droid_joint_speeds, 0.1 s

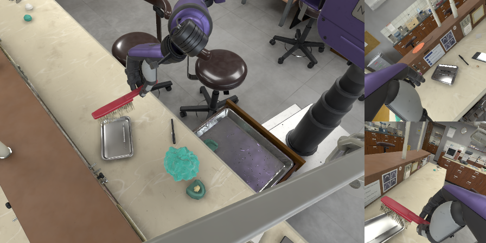R joints 81 37 -67 95 37 -117 124, 894 -418 168, 28 3 -96, 18 -98 2, 17, tips 27 60 217, 36 104 220, 7 100 219, -22 97 212, -48 100 192. L joints 19 73 13 108 71 -84 13, 673 738 216, 0 1 -100, -100 0 0, 168, tips 26 19 216, 37 -183 218, 7 -183 219, -22 -184 213, -49 -181 180. Torso joints 383. Camera 1129 217 945, -32 -44 -84, -83 55 2

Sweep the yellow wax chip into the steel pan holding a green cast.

[0.43, -0.33, -0.59, -0.18, 0.45, -0.04, 0.55, 0.99, 0.000, 0.000, 0.000, 0.000, 0.000, 0.000, 0.000, 0.000, 0.000, 0.000, 0.000, 0.000, 0.000, 0.000, 0.000, -0.05, -0.02, 0.00, 0.01, -0.03, 0.02, 0.00, 0.00, 0.000, 0.000, 0.000, 0.000, 0.000, 0.000, 0.000, 0.000, 0.000, 0.000, 0.000, 0.000, 0.000, 0.000, 0.000, 0.025]
